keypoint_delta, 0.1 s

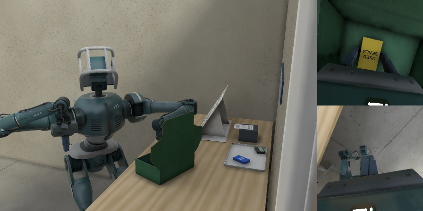R -425 599 1337, 0 100 -1, -86 0 -52, 0. L 54 746 1464, 26 93 -25, -70 0 -72, 67. Base. Camera 768, 0 28 96, 100 1 0

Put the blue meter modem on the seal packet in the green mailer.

R500500500504500503496500498 L500452501500500499500500499 B500500500
